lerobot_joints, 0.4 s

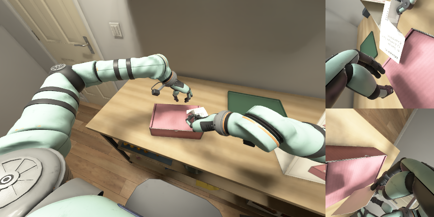R joints 70 48 -55 137 -147 72 112, 402 12 176, 81 28 -51, -49 80 -35, 0, tips 9 41 102, 17 39 104, 3 48 104. L joints 81 62 -67 107 109 -58 -3, 504 90 146, 15 -1 -99, -24 97 -4, 26, tips 13 -20 105, 18 -58 105, 4 -59 105. Torso joints 240. Base. Head 21 42. Camera 138 30 512, 60 26 -76, 35 -93 -5
{"right_j1.pos": 70.1, "right_j2.pos": 48.1, "right_j3.pos": -55.0, "right_j4.pos": 136.5, "right_j5.pos": -146.7, "right_j6.pos": 72.2, "right_j7.pos": 112.3, "right_grip.pos": 0, "right_thumb_x.pos": 8.6, "right_thumb_y.pos": 40.9, "right_thumb_z.pos": 101.9, "right_index_x.pos": 16.9, "right_index_y.pos": 38.5, "right_index_z.pos": 104.2, "right_middle_x.pos": 3.1, "right_middle_y.pos": 48.2, "right_middle_z.pos": 104.1, "left_j1.pos": 81.4, "left_j2.pos": 62.1, "left_j3.pos": -66.9, "left_j4.pos": 106.9, "left_j5.pos": 109.4, "left_j6.pos": -57.5, "left_j7.pos": -2.5, "left_grip.pos": 33, "left_thumb_x.pos": 12.7, "left_thumb_y.pos": -19.5, "left_thumb_z.pos": 104.7, "left_index_x.pos": 17.5, "left_index_y.pos": -58.3, "left_index_z.pos": 105.0, "left_middle_x.pos": 3.5, "left_middle_y.pos": -58.9, "left_middle_z.pos": 105.3, "t1.pos": 240.3, "forward.pos": 0.0, "left.pos": 0.0, "turn_left.pos": 0.0, "pan.pos": 20.8, "tilt.pos": 42.3}

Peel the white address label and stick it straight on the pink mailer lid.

{"right_j1.pos": 66.5, "right_j2.pos": 42.4, "right_j3.pos": -55.8, "right_j4.pos": 133.8, "right_j5.pos": -154.0, "right_j6.pos": 69.0, "right_j7.pos": 119.0, "right_grip.pos": 0, "right_thumb_x.pos": 16.2, "right_thumb_y.pos": 48.6, "right_thumb_z.pos": 98.9, "right_index_x.pos": 16.7, "right_index_y.pos": 32.0, "right_index_z.pos": 101.4, "right_middle_x.pos": 3.4, "right_middle_y.pos": 44.5, "right_middle_z.pos": 102.3, "left_j1.pos": 81.4, "left_j2.pos": 62.1, "left_j3.pos": -66.9, "left_j4.pos": 106.9, "left_j5.pos": 109.5, "left_j6.pos": -57.6, "left_j7.pos": -2.6, "left_grip.pos": 33, "left_thumb_x.pos": 13.2, "left_thumb_y.pos": -18.9, "left_thumb_z.pos": 104.5, "left_index_x.pos": 17.5, "left_index_y.pos": -58.3, "left_index_z.pos": 105.0, "left_middle_x.pos": 3.6, "left_middle_y.pos": -58.6, "left_middle_z.pos": 105.4, "t1.pos": 239.8, "forward.pos": 0.0, "left.pos": 0.0, "turn_left.pos": 0.0, "pan.pos": 20.8, "tilt.pos": 42.3}
